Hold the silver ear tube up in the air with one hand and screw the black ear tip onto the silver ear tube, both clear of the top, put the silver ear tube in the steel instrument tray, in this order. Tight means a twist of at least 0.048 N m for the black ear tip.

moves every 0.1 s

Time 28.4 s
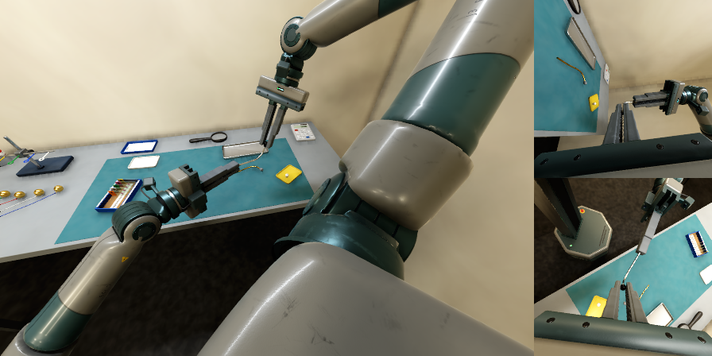C546 R498584365470593480418486555013e584483338 L478590349565509575504400508004e394617231

R500499499480564486500e499501502
R500499499480564486500e500502503
R500499499480564487500e496497500
R500499499480564487500e487487495
R501498499482556488500e487487495
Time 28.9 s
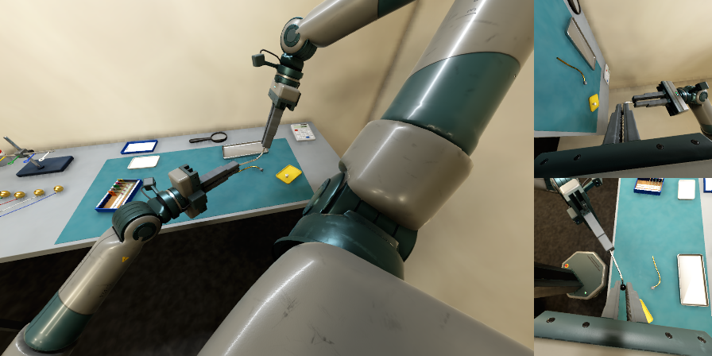C546 R498584365470593479495520598013e582482337 L478590349565509575504400508004e394618231

R501497499489538492500e493494497
R501496499495519496500
hold
hold
hold
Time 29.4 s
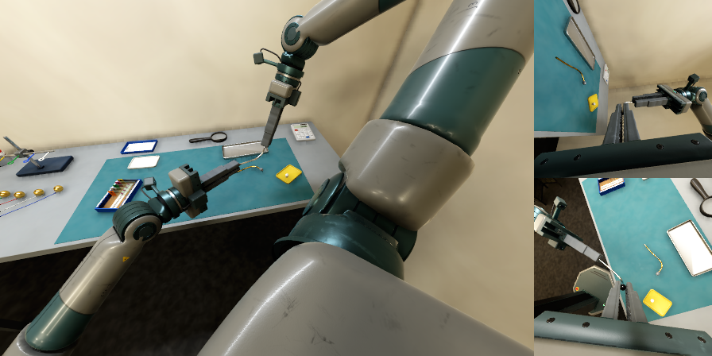C546 R498583365470593480528529591013e581480336 L478590349565508575504400507004e394618231

hold
R500499499
R500500498500500500510
R500500498500500500508
hold
hold
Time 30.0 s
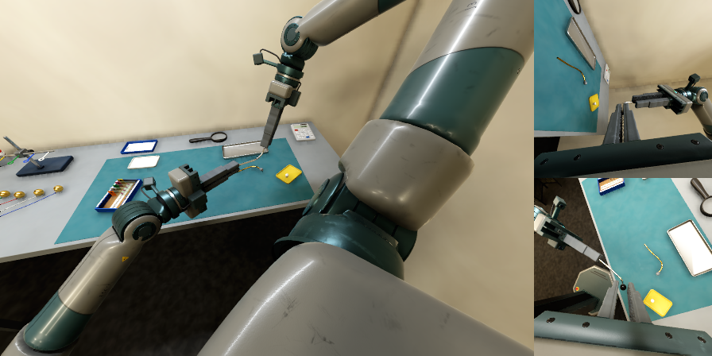C546 R498583365470593480528529591021e581480336 L478590349565509575504400508004e394617231

R500499499501497501500
R500499499507479504500
R500499499513458509500
R501499499518442512500
R501499499520436514500
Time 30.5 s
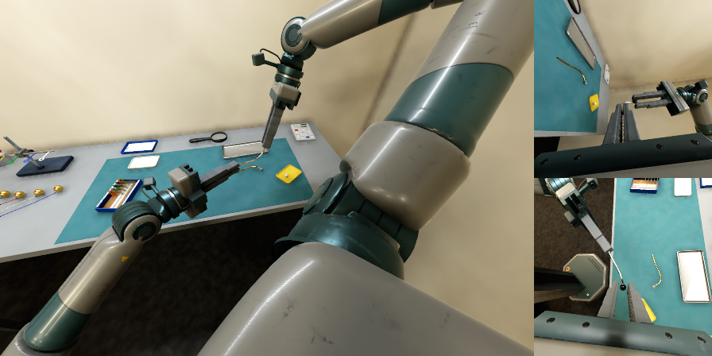C546 R498583365470593479481516597021e588489340 L478590349565509575504400508004e394617231

R501499499521434514500
R500499498522434515500
R500499498522433515500
R500499498522433514500
R500499499522433514500
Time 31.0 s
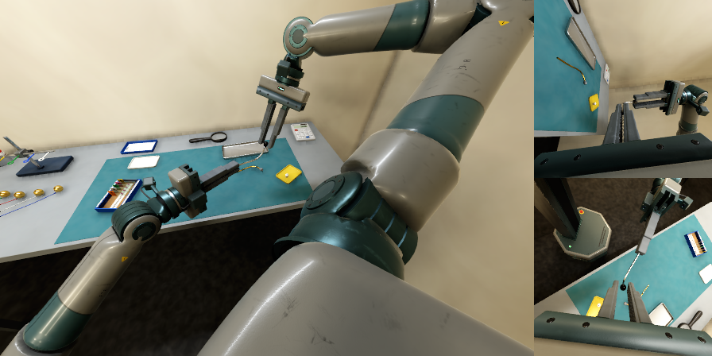C546 R498583365470593480410480539021e598511349 L478590349565509575504400508004e393617231

R500500499521433514500
R500499499521433514500
R500499499521433514500
R500499499522433514500
R500499499522433514500
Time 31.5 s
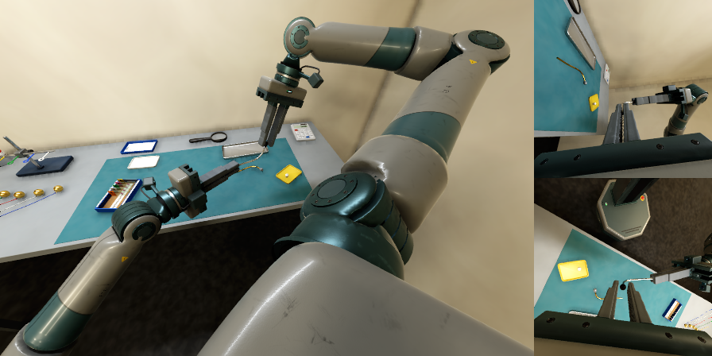C546 R498583365470593479426464443021e600528355 L478590349565509575504400508004e393617231

R500499498522433514500
R500499498522433514500
R500499498522433514500
R500499498521433514500
R500499499521433514500
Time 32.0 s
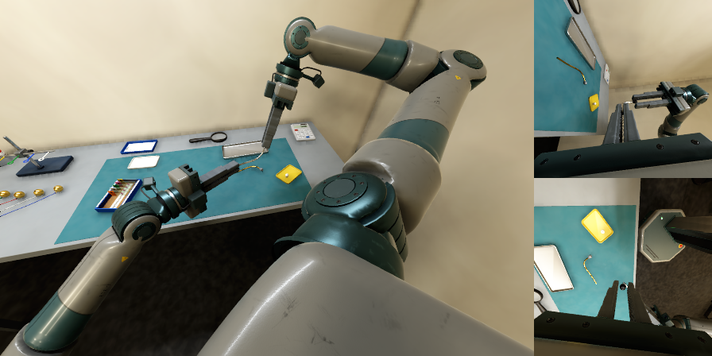C546 R498583364471593480505480402021e599536358 L478590349565509575504400508004e393617231

R501499499521433514500
R501499499522433515500
R501499499522433515500
R500499498522433515500
R500499498521433514500
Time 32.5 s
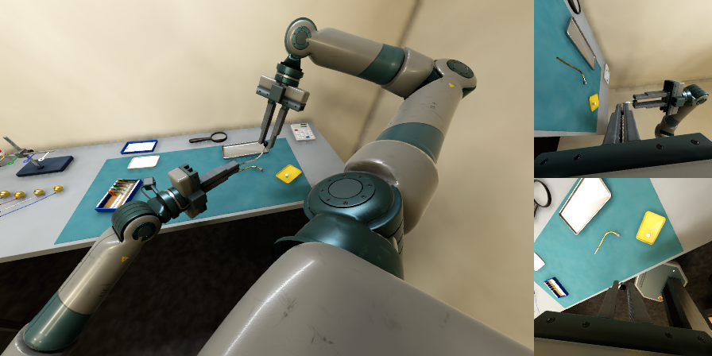C546 R498583365470593480588519457021e599540359 L478590349565509575504400508004e393617231

R500499498521433514500
R500499499521433515500e497511504
R500498499522433515500
R500498499521436514500
R500499498515454510500
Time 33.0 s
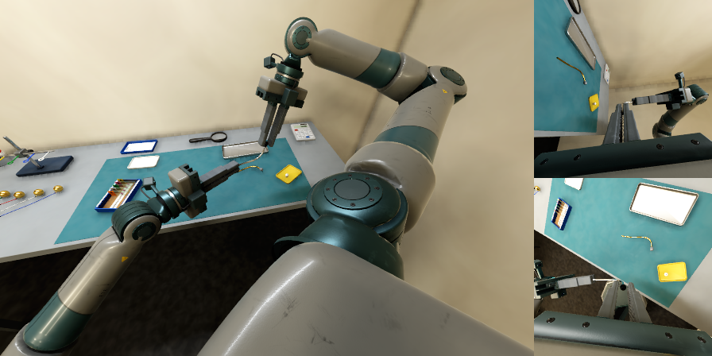C546 R498583365470593480578536552021e598544361 L478590349565509575504400508004e393617231

hold
hold
R501499499501497501496
hold
R500499499500500500496
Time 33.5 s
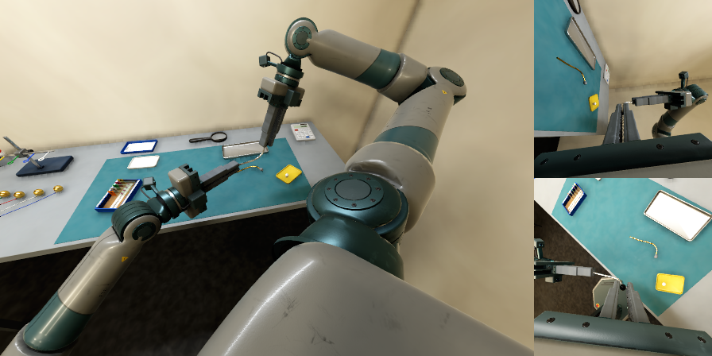C546 R498583365470593480568536564014e598545361 L478590349565509575504400508004e393617231

hold
R500499498500500500497
hold
R501498498499504499497
R500498499493522495497
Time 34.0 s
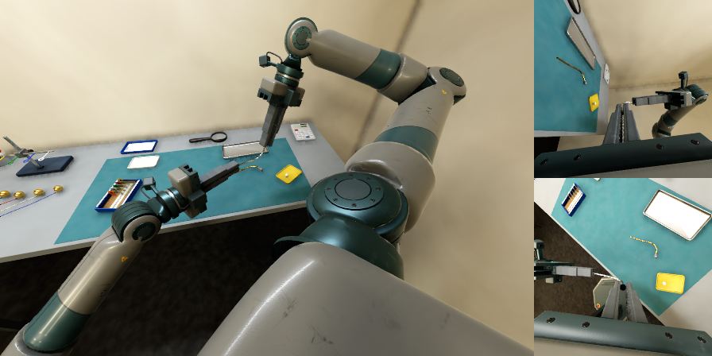C546 R498583365470593480570536561013e598545361 L478590349565509575504400508004e393617231

R500499499487542491497
R500499499482557488497
R500499498480564486497
R500499498479567485497e500496500
R500499498479567485497
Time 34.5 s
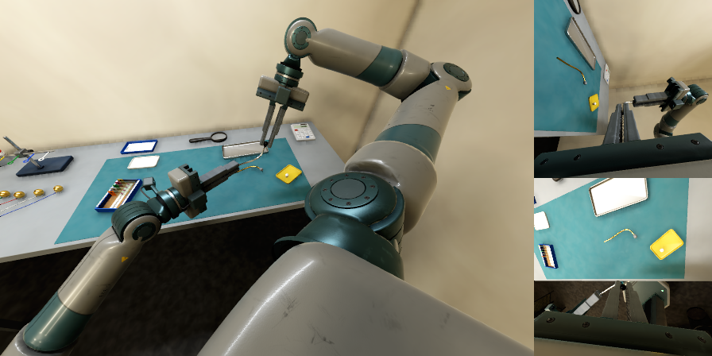C546 R498583365470593480595528490013e598542360 L478590349565509575504400508004e393617231

R500499499479567485506
R500499499479567485500
R500499499479568486500
R500499498479568486500
R500499498479568486500
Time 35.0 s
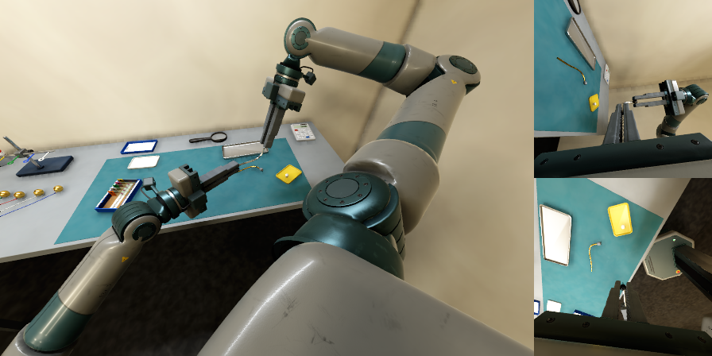C546 R498584365471593480536491407013e599538359 L478590349565509575504400508004e394618231

R500498498479567485500e500489498
R500499499479567485500
R500499499479567485500
R500499499479568486500
R501499498479568486500
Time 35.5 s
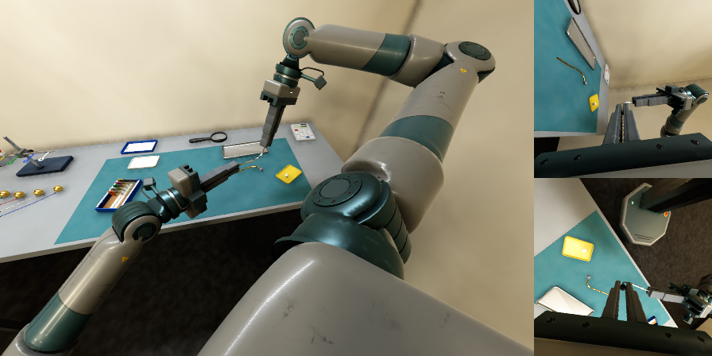C546 R498584365471593480443466426013e599532357 L478590349565509575504400508004e394618231

R501498498479568486500
R500499498479567485500
R500499499479567485500
R500499499479567486500
R500499499479568486500e495463486
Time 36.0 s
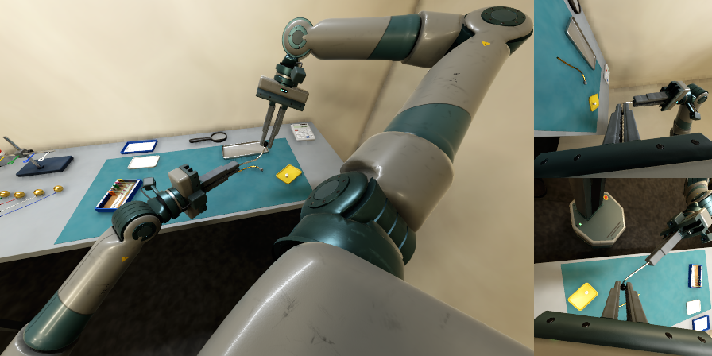C546 R498584365471593479405474517013e599519352 L478590349565509575504400508004e394617231

R500498498479568486500
R500498498479568485500
R500499499479567485500
R500499499479567485500
R500499499479567486500
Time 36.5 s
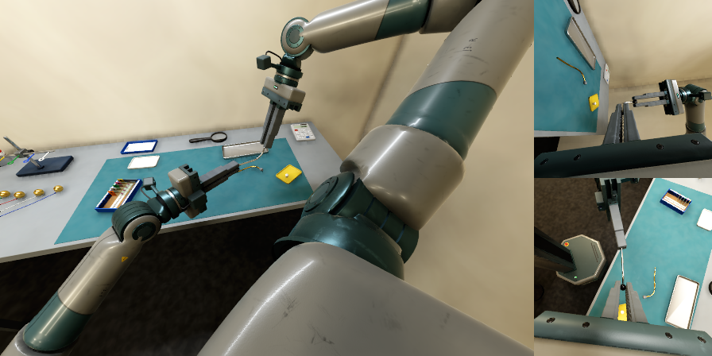C546 R498584365471593479461509592013e594501345 L478590349565509575504400508004e393617231

R500499499479568486500
R500499499481564486500
R500499499487546490500
R500499499493525494500
hold
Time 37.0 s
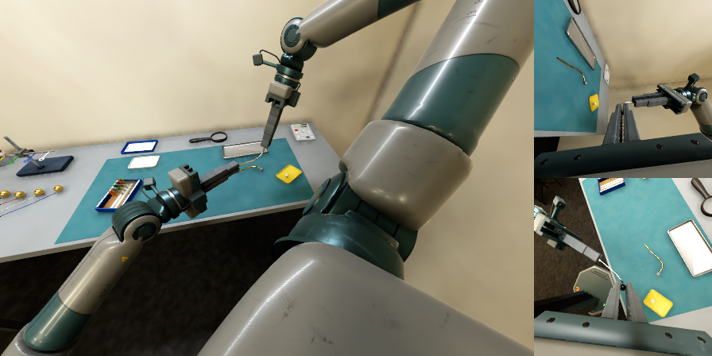C546 R498584365470593479530530591013e584484338 L478590349565509575504400508004e394617231

hold
hold
hold
R500498498500500500510
R500498498500500500508
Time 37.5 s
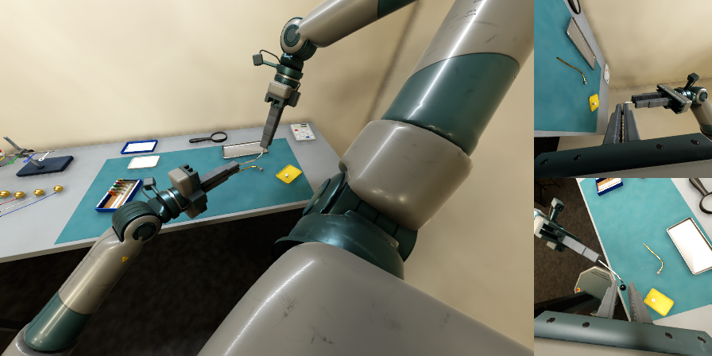C546 R498584365470593479531530590023e583483338 L478590349565509575504400508004e394618231

hold
R501499499
R501499499504488503500
R501499499511468507500
R500499499517449511500e525538517
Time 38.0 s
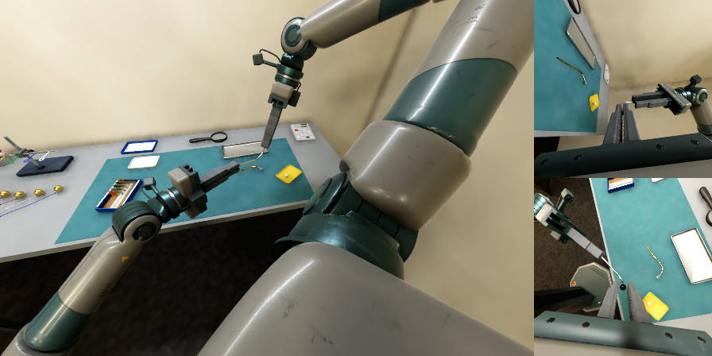C546 R498584365470593479518527595021e586486339 L478590349565509575504400508004e394617231

R500499499520439513500
R500499499521435514500
R500499499521434514500
R500499498521433514500
R500499498521433514500
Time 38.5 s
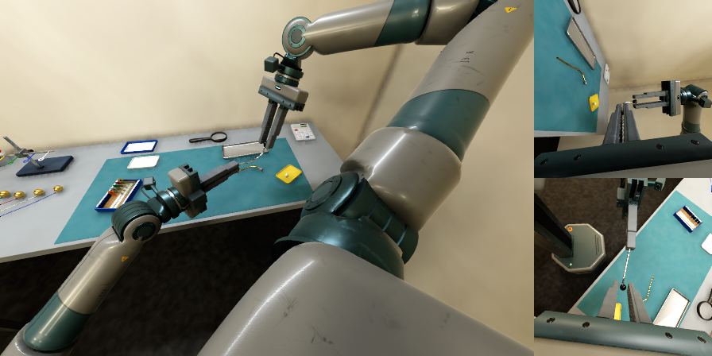C546 R498583365470593479426491566021e596507347 L478590349565509575504400508004e393617231

R500499499521433514500
R500499499522433514500
R500499499522433514500
R500499498522433514500
R501499498521433514500
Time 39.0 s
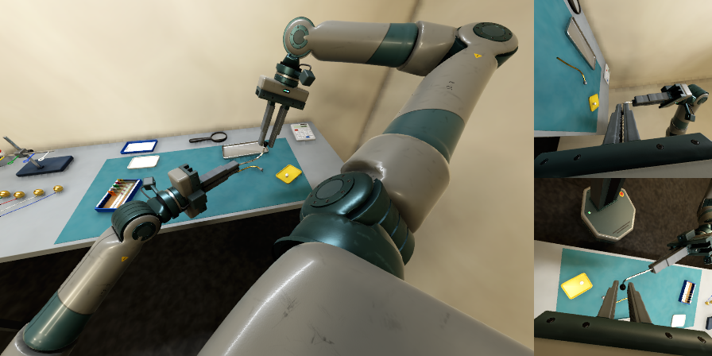C546 R498583365470593480410466472021e600525354 L478590349565509575504400508004e393617231

R501499499521433514500
R500499499521433514500
R500499499522433514500
R500499498522433514500
R500499498521433514500
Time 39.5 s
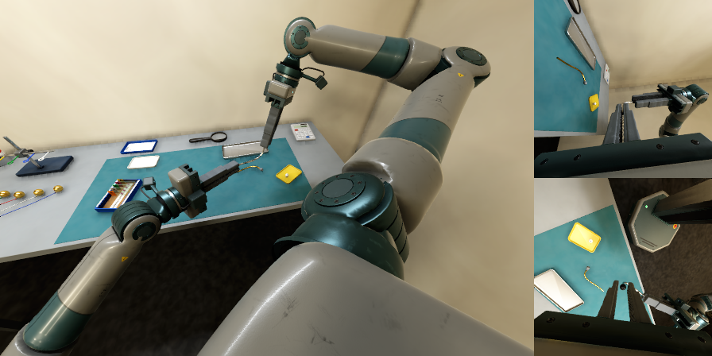C546 R498583365471593480482474405021e599534358 L478590349565509575504400508004e393617231

R500499498521433514500
R500499499521433515500
R501499499522433515500
R501499499522433515500
R500499498522433515500
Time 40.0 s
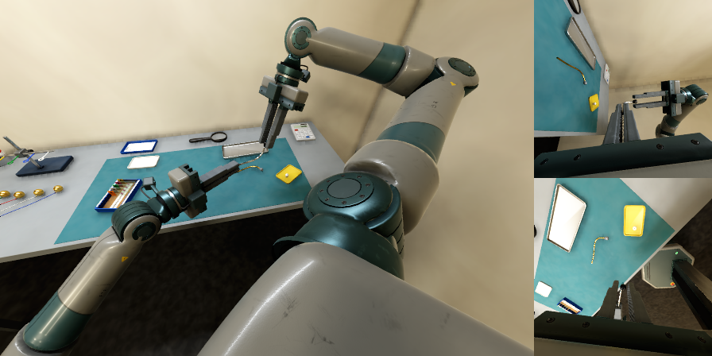C546 R498583365470593480571508430021e599539359 L478590349565509575504400508004e393617231

R500499498522432514500
R500499498522432514500
R500499499522433514500
R500499499521433515500e499510503
R501499499521433515500
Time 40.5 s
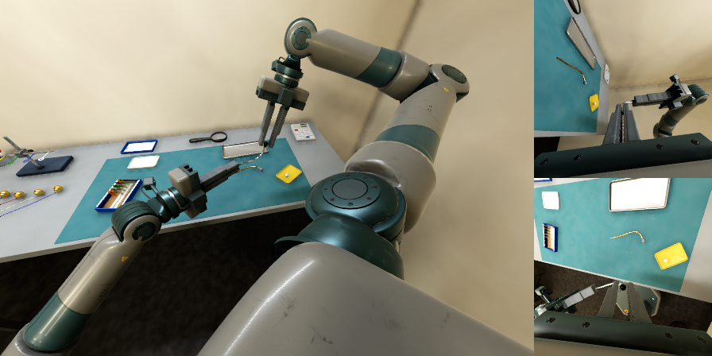C546 R498584365470593480591534524021e598543361 L478590349565509575504400508004e394617231

R500499499518444512500
R500499498512465508500
R500499498
hold
R500498499500499500496
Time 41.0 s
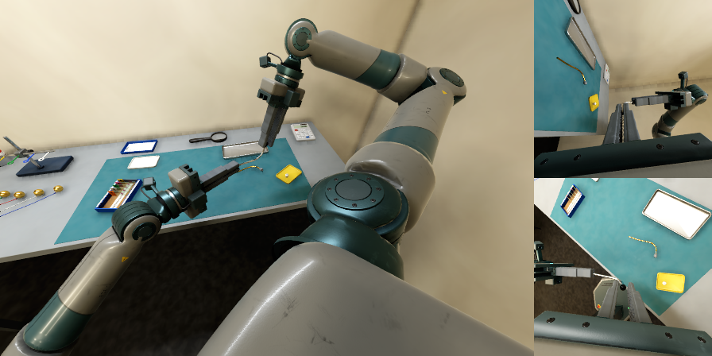C546 R498584365470593480570536562021e598545361 L478590349565509575504400508004e394617231

hold
hold
R501499498500500500496
R501499498
R501499498500500500497
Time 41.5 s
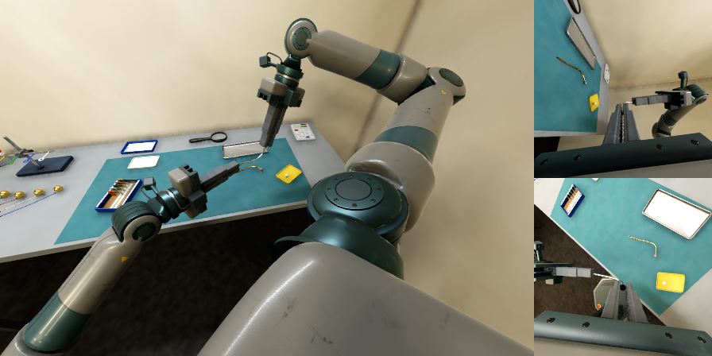C546 R498584365470593479570536562013e598545361 L478590349565509575504400508004e393617231

hold
R500499499500500500497
R500499499497511497497
R500499498490532493497
R500499498484551489497
R500499498481562487497
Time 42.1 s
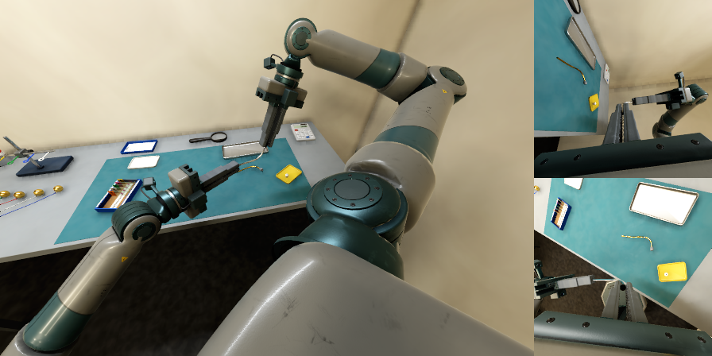C546 R498584365470593480586535536013e598544361 L478590349565509575504400508004e393617231

R500499498479566486497e500496499
R500499498479567485506
R500499499479567485500
R500499499479567485500
R500499498479567486500
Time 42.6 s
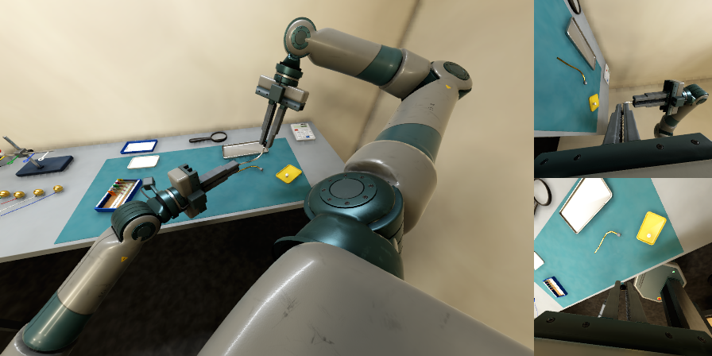C546 R498583365471594480580512441013e598541360 L478590349565509575504400508004e393617231

R500499498479568486500
R500499498479568486500
R500499498478568486500e501490497
R500499499478567486500
R500499499479567485500
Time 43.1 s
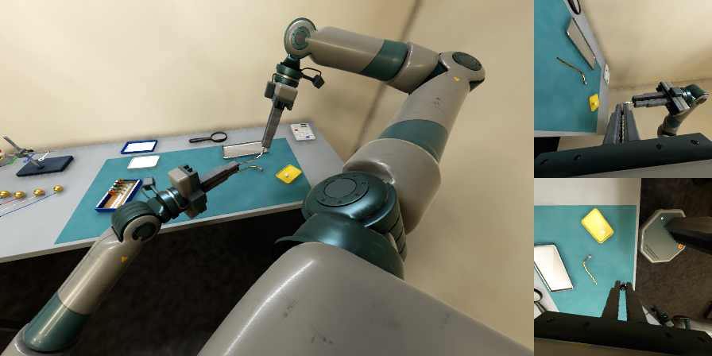C546 R498584365470593479496477403013e599536358 L478590349565509575504400508004e394617231

R500499499479567485500
R500499498479568485500
R500498498479568486500
R500499498479568486500
R500499499479567485500
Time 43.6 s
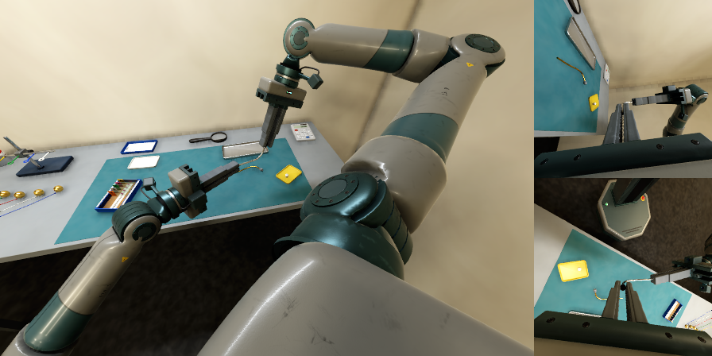C546 R498584364470593479415464460013e600528355 L478590349565509575504400508004e394618231

R500499499479567485500
R500499499479567485500
R500499499479568486500
R500498498479568486500
R500498498479567486500
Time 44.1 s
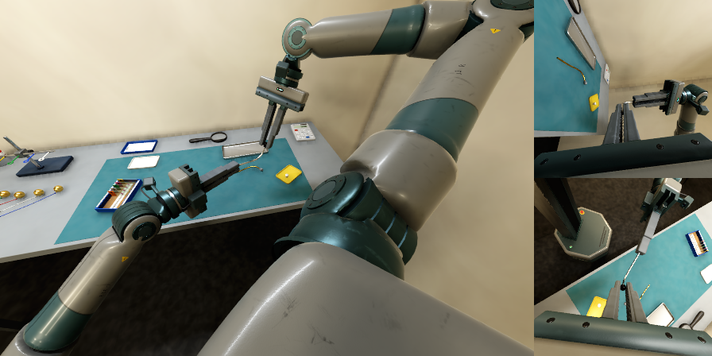C546 R498584364470593479419487557013e598512350 L478590349565509575504400508004e393617231

R500499499479567485500
R500499499479567485500
R500499499479568485500
R501499499479568485500
R501499499483556488500
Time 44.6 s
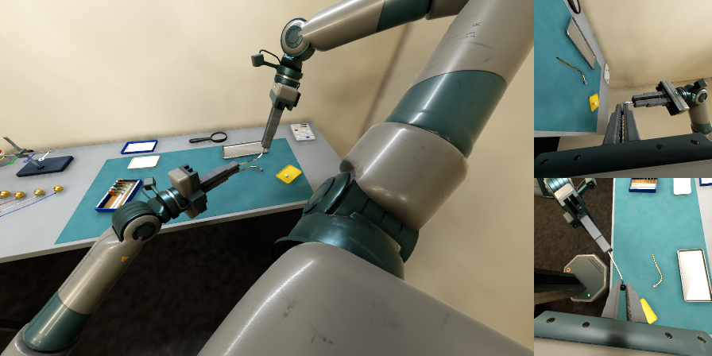C546 R498584364470593479502523597013e589491341 L478590349565509575504400508004e393617231

R500499499490535492500
hold
hold
hold
hold
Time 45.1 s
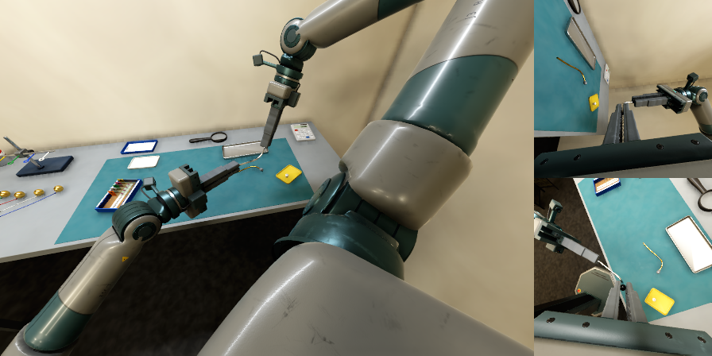C546 R498584365470593479533530589013e584484339 L478590349565509575504400508004e394617231

R501499498500500500510
R501499498500500500508
hold
R500499499
R500499499502497501500
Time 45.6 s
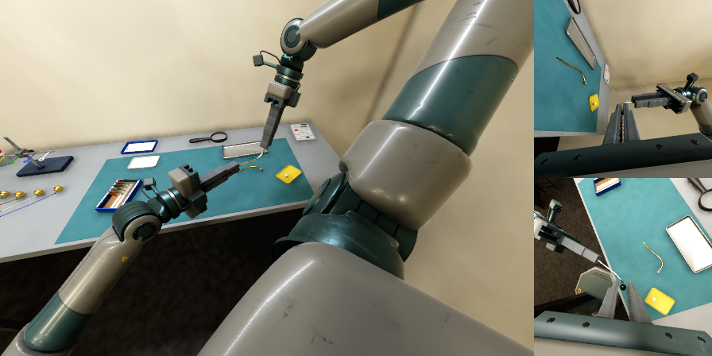C546 R498584365470593479533530589021e584484339 L478590349565509575504400508004e394617231

R500498499507479505500
R500498498513460509500
R501499499518445512500
R501499499520438513500
R500499499520436514500
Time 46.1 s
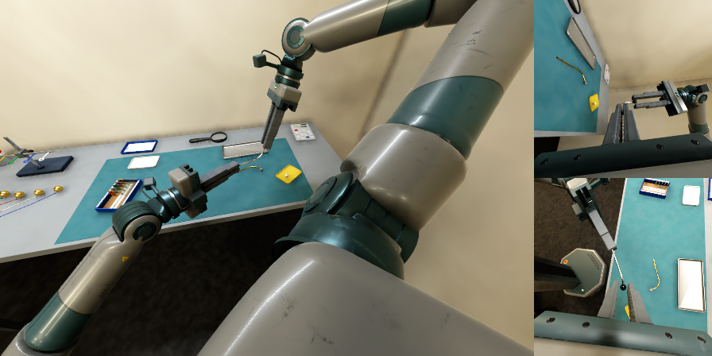C546 R498584364470593479469511594021e593497343 L478590349565509575504400508004e393617231

R500499499521436514500
R500499499521436514500
R500499498521436513500
R500499498521436513500
R500499499521436513500
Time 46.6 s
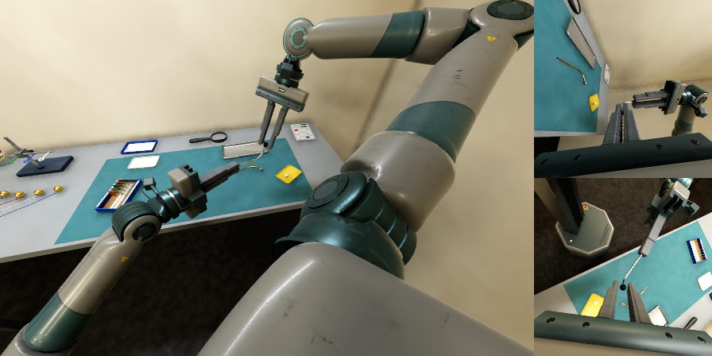C546 R498584364470593480408477531021e599517351 L478590349565509575504400508004e393617231

R500499499520435513500
R500499499520435513500
R500499498521435514500
R500499498521436514500
R501499498521436514500
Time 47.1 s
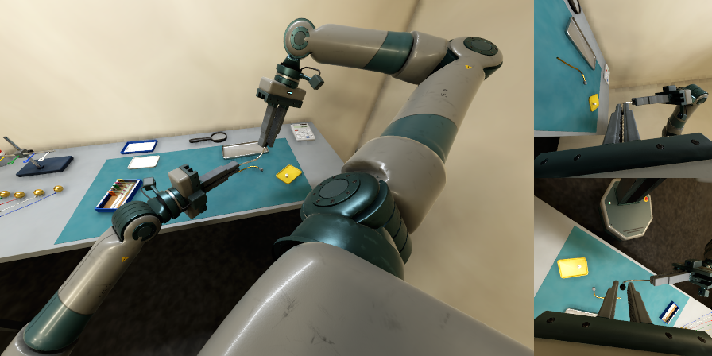C546 R498584364470593479430464439021e600530356 L478590349565509575504400508004e393617231

R501499499521436513500
R500499499521435513500
R500499499521435514500
R500499499521435514500
R500499498520436514500
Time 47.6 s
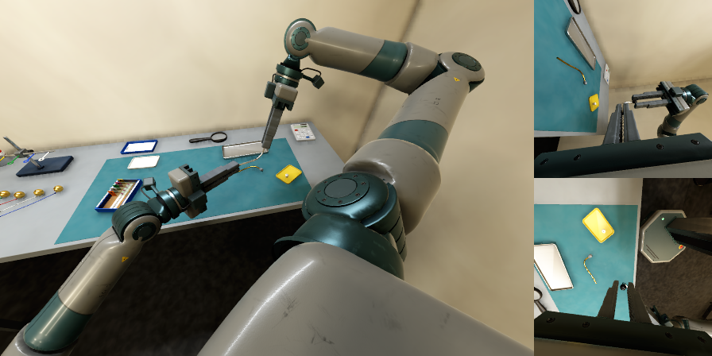C546 R498584365470593480516484403021e599537358 L478590349565509575504400508004e394617231

R500499498521436514500
R500499499521436514500e497514505
R501499499521436514500
R501499498521435514500
R500499498521435514500
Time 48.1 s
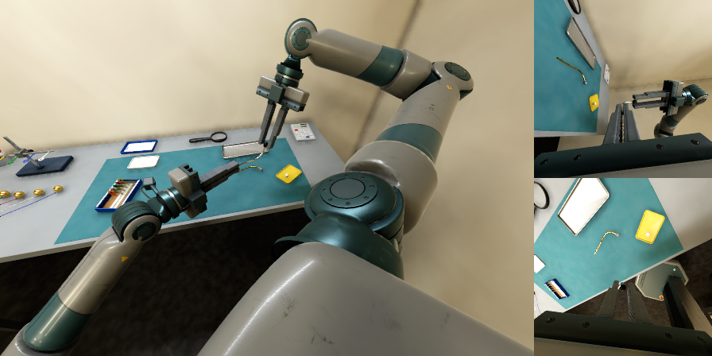C546 R498584365470593480587518455021e599542360 L478590349565509575504400508004e393617231

R500499498521435514500
R500499499521436514500
R501499499521436514500
R500499499521436514500
R500499498520439513500
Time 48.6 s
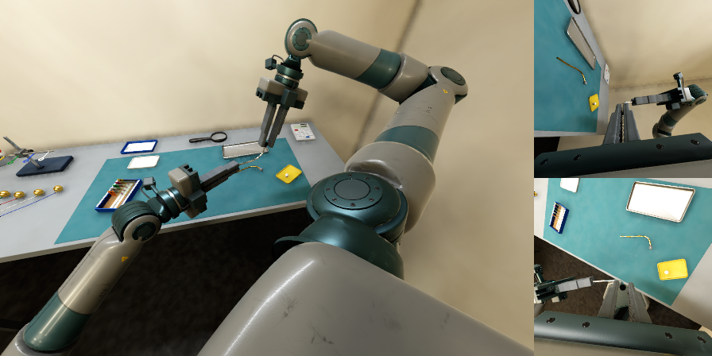C546 R498584365470593480580536548021e598544361 L478590349565509575504400508004e393617231

R500498498514456509500
hold
R500499499503491502500
R500499499501497501496
hold
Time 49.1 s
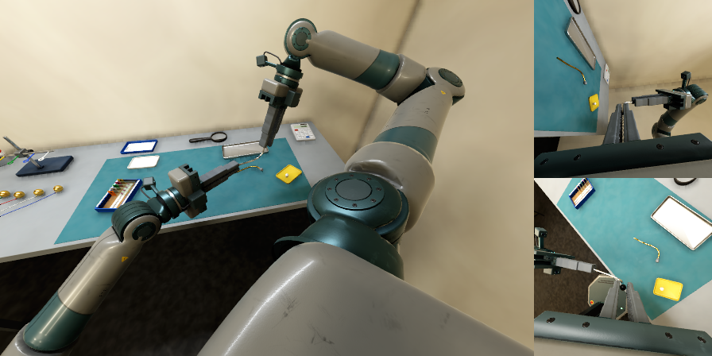C546 R498584365470593480559535573017e598545361 L478590349565509575504400508004e394617231

R501498499500500500496
hold
R500499498500500500496
R500499498
R500499498499504499500
R500499499493522495500
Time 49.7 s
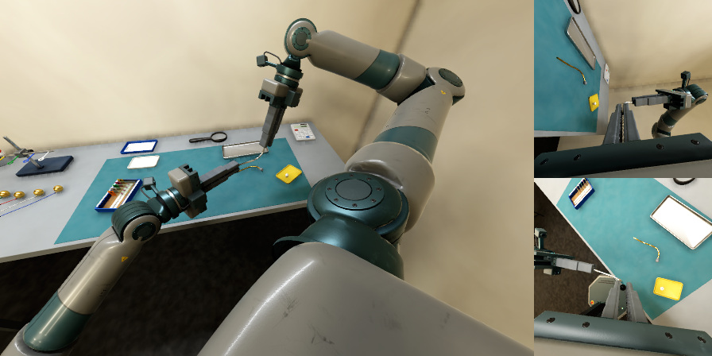C546 R498584365470593480562535571013e598545361 L478590349565509575504400508004e393617231

R500499499487542491500e501500500
R500499499482557488500
R501499498480564486500
R501499498479566485500
R500499498479567485500
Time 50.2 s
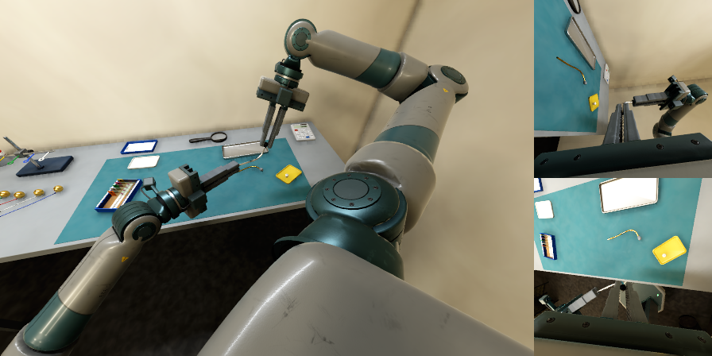C546 R498584364470593479596529492013e598544361 L478590349565509575504400508004e393617231

R500499499479568485500
R500499499479568485500
R500499498479568486500e500493498
R500498498479567486500
R500499498479567486500
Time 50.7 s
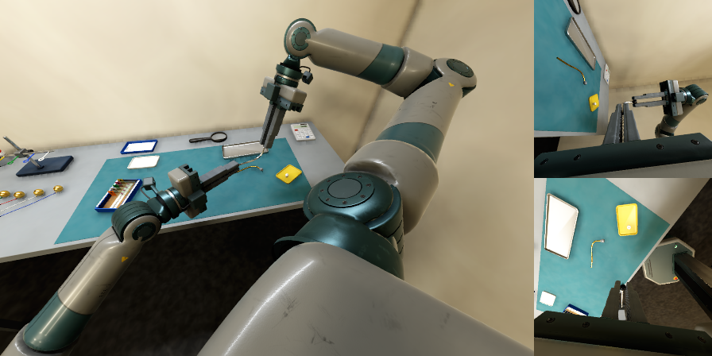C546 R498584365470593480547496412013e599540359 L478590349565509575504400508004e393617231

R500499498479567485500
R500499499478568485500
R500498499479568486500
R500499499479568486500e502486495
R501499499479567486500
